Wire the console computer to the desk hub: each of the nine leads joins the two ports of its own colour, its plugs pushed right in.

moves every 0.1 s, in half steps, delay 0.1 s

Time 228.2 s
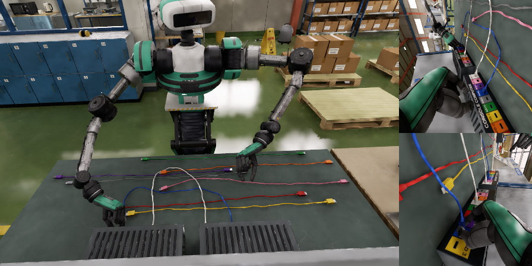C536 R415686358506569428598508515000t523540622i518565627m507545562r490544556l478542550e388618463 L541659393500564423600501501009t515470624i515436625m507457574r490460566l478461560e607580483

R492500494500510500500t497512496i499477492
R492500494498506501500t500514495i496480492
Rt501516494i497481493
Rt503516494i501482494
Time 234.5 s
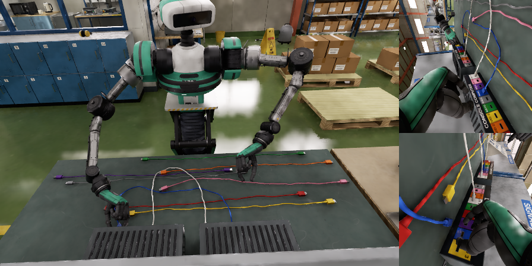C536 R416687362501559419600500501021t515522624i515572626m506544574r491540566l479539560e381623475 L541660393500564423600501501009t515470624i515436625m507457574r490460566l478461560e607580483

R500500500500498500500
R498502504501492502500
R498502507504486502500
R496504511507482502500
R496504511508480501500
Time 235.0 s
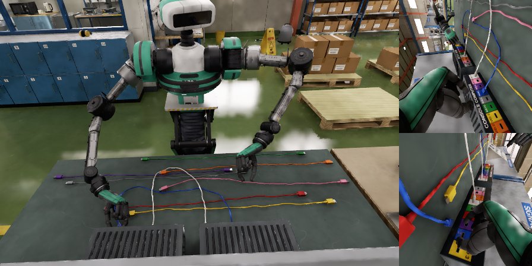C536 R415687363505560420600501506020t515523624i515572626m506544574r491540566l479539560e382623474 L541660393500564423600501501009t515470624i515436625m507457574r490460566l478461560e607580483

R496504511508480501500
R495504509507480502500
R495506509507480502500
R496506511507480502500
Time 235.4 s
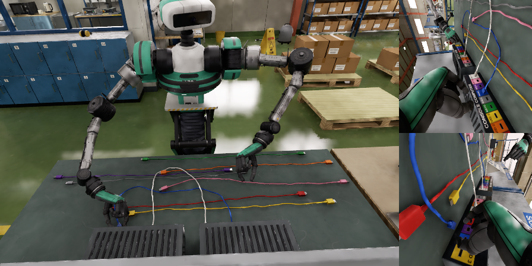C536 R415689366516564425598501521020t515523624i515572626m506544574r491540566l479539560e384622470 L541660393500564423600501501009t515470624i515436625m507457574r490460566l478461560e607580483

R496504511507480502500
R496506508507480502500
R495512507507482502500
R498518507507486502500
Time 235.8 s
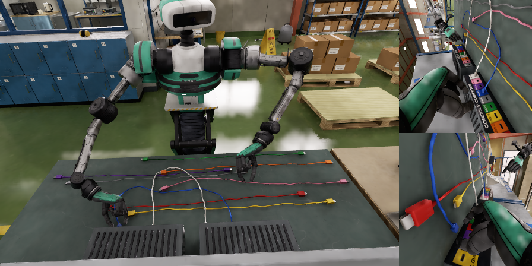C536 R414690368526568431593501536020t515523624i515572626m506544574r491540566l479539560e389621465 L541660393500564423600500501009t515470624i515436625m507457574r490460566l478461560e607580483

R500522503
R500522500503498500500
R500514500
hold
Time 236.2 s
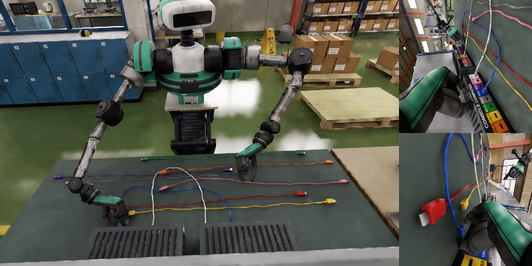C536 R414695369530571436591500542020t515523624i515572626m506544574r491540566l479539560e398621458 L541660393500564423600500501009t515470624i515436625m507457574r490460566l478461560e607580483

hold
Rt501502501i500496500
R500502500t501504501i500493500
Rt501505500
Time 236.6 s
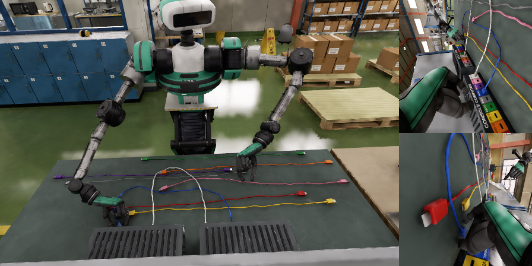C536 R414695369530571436591500542019t514523625i514571626m506544574r491540566l479539560e399621457 L541660393500564423600501501009t515470624i515436625m507457574r490460566l478461560e607580483

Rt502507500i501492500
Rt501507499i501491499
Rt501505500i501490499
Rt501505500i501491499
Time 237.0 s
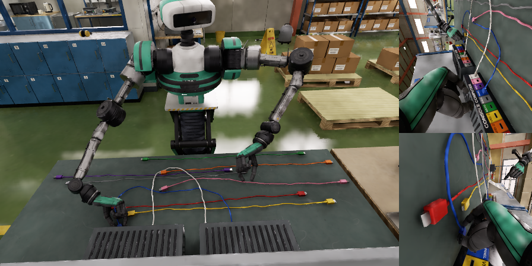C536 R414695369530571436591500542008t514530624i515564626m506544574r491540566l479539560e399621457 L541660393500564423600501501009t515470624i515436625m507457574r490460566l478461560e607580483

Rt501504500i501492499
Rt501502499i501494498
Rt501509497i502488496m500500498r500501498l500500498
Rt502515495i503483494m500500497r500500497l501500497
